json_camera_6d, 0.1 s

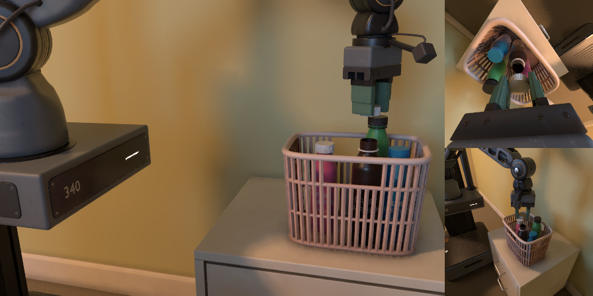R 259 -73 768, 4 97 26, -78 19 -60, 34. Camera 408, -4 -96 -27
{"arm": {"position": [0.259, -0.073, 0.768], "rotation": [0.629, 0.179, -0.756, -0.776, 0.192, -0.601], "gripper": 0.034}}

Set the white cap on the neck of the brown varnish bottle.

{"arm": {"position": [0.262, -0.051, 0.776], "rotation": [0.626, 0.183, -0.758, -0.779, 0.188, -0.598], "gripper": 0.000}}
